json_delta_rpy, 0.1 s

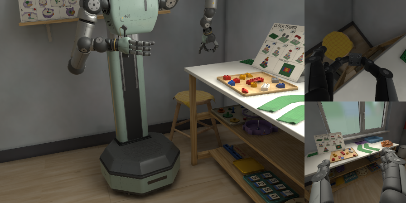R 490 -94 1020, 54 84 -7, 84 -54 -2, 126, tips 0 -75 145, 23 74 147, 0 74 147, -23 74 147. L 27 597 847, -30 40 -87, 78 62 1, 24, tips 0 22 144, 23 -77 145, 0 -20 146, -23 -77 145. Base. Camera 1791 -695 1253, -86 39 -34, 44 90 -7

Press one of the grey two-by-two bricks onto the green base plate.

{"left": {"position": {"x": 1.7, "y": 2.1, "z": 0.0}, "rotation": {"roll": -0.1, "pitch": 0.0, "yaw": -0.5}, "grip": 0.08}}
